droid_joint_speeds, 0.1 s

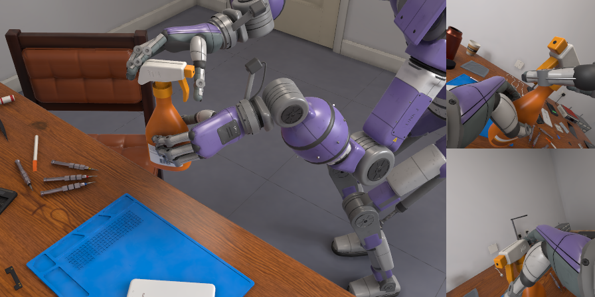R joints 131 -14 -91 62 -157 48 -48, 652 315 304, 39 76 -51, 91 -24 34, 96, tips 15 -13 123, 21 105 124, 4 107 125, -13 107 121. L joints 59 13 15 113 12 -65 74, 657 318 197, 82 -47 -34, -50 -87 0, 45, tips 15 -14 124, 20 -74 125, 4 -73 125, -13 -72 121. Torso joints 299. Camera 628 1025 748, -8 -76 -64, -99 11 0

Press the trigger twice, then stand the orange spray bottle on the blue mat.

[0.00, 0.00, 0.00, 0.00, 0.00, 0.00, 0.00, 0.00, 0.000, 0.000, 0.000, 0.000, 0.000, 0.000, 0.000, 0.000, 0.000, 0.000, 0.000, 0.000, 0.00, 0.00, 0.00, 0.00, 0.00, 0.00, 0.00, 0.69, 0.000, 0.000, 0.000, 0.000, 0.000, 0.000, 0.000, 0.000, 0.000, 0.000, 0.000, 0.000, 0.000]
